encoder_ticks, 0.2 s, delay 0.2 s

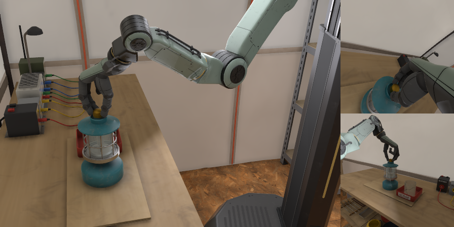R joints -37 33 89 -33 -102 51, 650 299 240, 0 1 -100, 89 -46 0, 20, tips 19 36 149, 30 75 150, 8 74 149, -13 51 67. Torso joints 655. Base. Camera 406 1183 698, 4 -89 -46, -100 -6 2
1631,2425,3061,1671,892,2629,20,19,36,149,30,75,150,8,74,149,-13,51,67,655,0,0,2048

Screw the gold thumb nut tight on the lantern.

1612,2481,2959,1604,812,2819,21,20,35,149,31,76,150,8,75,149,-13,50,67,655,0,0,2048
